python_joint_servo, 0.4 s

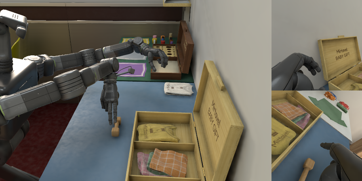R joints 115 -18 -104 60 -83 115 -18, 484 83 896, 7 1 -100, 5 -100 0, 96, tips 13 -27 116, 24 129 111, 4 137 115, -10 40 66, -21 39 60. L joints 86 52 -55 57 135 -55 -31, 679 318 1030, 22 -74 -63, -79 25 -57, 37, tips 15 -21 124, 24 -73 125, 6 -73 125, -10 -41 66, -21 -39 60. Torso joints 183. Base. Camera 671 -940 1561, -8 88 -47, 100 8 -1
right.servo_j([2.002, -0.318, -1.822, 1.053, -1.441, 2.007, -0.323])
right.gripper.move(0.096)
right.move_thumb(0.013, -0.027, 0.116)
right.move_index(0.024, 0.129, 0.111)
right.move_middle(0.004, 0.137, 0.115)
right.move_ring(-0.010, 0.040, 0.066)
right.move_little(-0.021, 0.039, 0.060)
left.servo_j([1.499, 0.912, -0.956, 0.995, 2.359, -0.958, -0.544])
left.gripper.move(0.037)
left.move_thumb(0.015, -0.021, 0.124)
left.move_index(0.024, -0.073, 0.125)
left.move_middle(0.006, -0.073, 0.125)
left.move_ring(-0.010, -0.041, 0.066)
left.move_little(-0.021, -0.039, 0.060)
torso.move(0.183)
base.move(0.000, 0.000, 0.000)

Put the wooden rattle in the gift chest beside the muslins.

right.servo_j([1.985, -0.328, -1.834, 1.040, -1.451, 1.995, -0.324])
right.move_index(0.024, 0.131, 0.109)
right.move_middle(0.004, 0.138, 0.115)
left.move_ring(-0.010, -0.040, 0.066)
left.move_little(-0.022, -0.039, 0.059)
